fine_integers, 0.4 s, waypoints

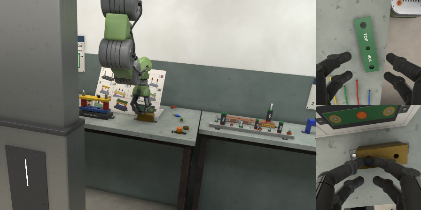R 502 -166 59, 0 0 -100, -11 -99 0, 14, tips 19 -14 147, 18 16 147, -18 15 147, -18 -16 147. L 413 383 126, 0 0 -100, -100 1 0, 56, tips 18 36 146, 18 -36 146, -18 -36 146, -18 36 146. Base. Camera -742 -507 499, 94 19 -30, 22 -97 7
50239,-16622,5853,31342,-1761,75,1390,1879,-1403,14724,1842,1587,14672,-1842,1500,14659,-1842,-1564,14664,41301,38340,12649,22120,-22292,2,5598,1834,3610,14623,1842,-3588,14629,-1842,-3580,14638,-1842,3611,14623,0,0,0

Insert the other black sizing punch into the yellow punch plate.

50237,-16628,5853,31344,-1762,74,1297,1879,-1335,14616,1842,1487,14665,-1842,715,14668,-1842,-780,14673,41301,38343,12648,22127,-22298,-11,5607,1834,3577,14627,1842,-3564,14636,-1842,-3556,14646,-1842,3588,14631,-11,-2,-1
